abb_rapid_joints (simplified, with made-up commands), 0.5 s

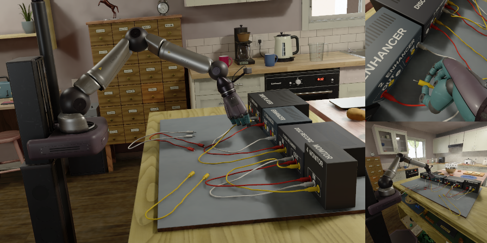R joints -30 55 -49 75 31 44 78, 708 -3 79, 34 37 -87, 12 -93 -35, 1, tips 18 35 106, 19 56 108, 7 45 63, -10 43 56, -22 42 51. Torso joints 707. Base. Camera 419 -1499 547, 3 96 -28, 100 -5 -8
MoveAbsJ [-30.2,54.7,-48.8,75.3,31.2,43.8,78.1], v10, fine, tool0;
g_MoveTo 0.7;
Set_thumb [17.7,34.6,106.0];
Set_index [18.8,55.6,107.8];
Set_middle [6.7,44.9,62.6];
Set_ring [-10.0,43.0,55.6];
Set_little [-21.9,42.0,50.8];
Set_torso [707.1];
Set_base [0.0,0.0,0.0];

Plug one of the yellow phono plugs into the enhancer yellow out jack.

MoveAbsJ [-30.1,63.7,-49.3,64.1,33.6,50.5,93.7], v150, fine, tool0;
g_MoveTo 0.2;
Set_thumb [19.1,46.8,99.2];
Set_index [21.3,43.9,100.0];
Set_middle [6.7,45.0,62.6];
Set_ring [-10.0,42.7,56.0];
Set_little [-21.5,41.7,51.1];
